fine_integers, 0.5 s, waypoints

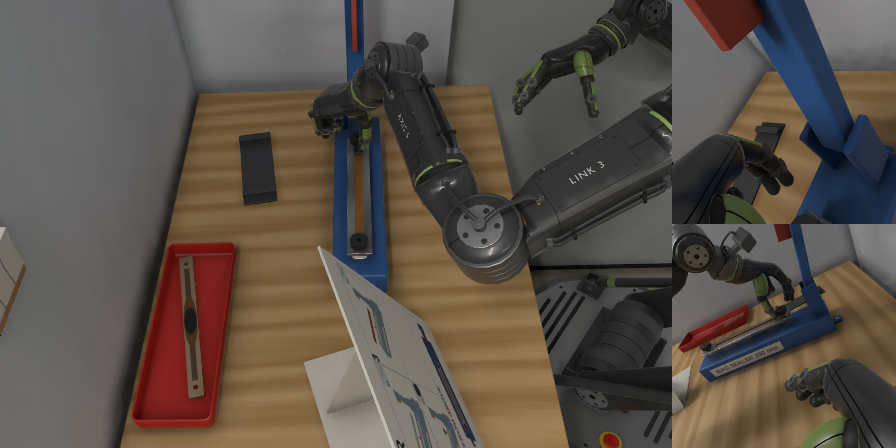R 276 78 132, -34 81 -47, 94 34 -10, 96, tips 15 -12 123, 21 106 124, 4 106 125, -13 107 122, -28 104 102. L 544 305 91, -1 0 -100, -100 -7 1, 56, tips 15 -11 125, 24 -81 125, 7 -82 125, -10 -40 66, -21 -39 59. Base. Camera 25 915 839, 42 -47 -78, -78 -63 -5
27607,7764,13230,-12761,-17048,-6383,9600,1498,-1204,12307,2110,10566,12423,396,10634,12532,-1253,10670,12162,-2815,10438,10222,54434,30472,9100,22902,-21410,-37,5560,1485,-1103,12470,2370,-8124,12525,668,-8202,12492,-956,-3991,6582,-2114,-3890,5917,0,0,0

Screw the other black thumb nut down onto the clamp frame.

27543,7786,13251,-12756,-17061,-6395,9600,1492,-1200,12307,2112,10562,12425,393,10631,12533,-1256,10666,12164,-2816,10434,10224,56784,31010,9137,24581,-19615,31,5203,1586,-1539,12339,2383,-8157,12575,656,-8238,12547,-961,-3987,6571,-2094,-3882,5921,5,0,-3
